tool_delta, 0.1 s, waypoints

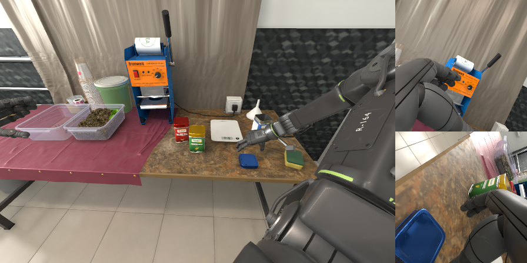R 225 436 494, 1 94 34, -100 -1 5, 81, tips 12 -11 103, 20 89 104, 5 90 105, -9 34 55, -18 33 50. L -377 164 293, 86 16 49, 40 39 -83, 81, tips 13 10 103, 18 -89 104, 3 -89 105, -11 -90 102, -24 -88 86. Camera 514, 0 57 82, 100 0 0

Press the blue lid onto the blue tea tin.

R503497502501500500500t499500500i499501500m500500500r500500499l500501499 L500500501500500500500
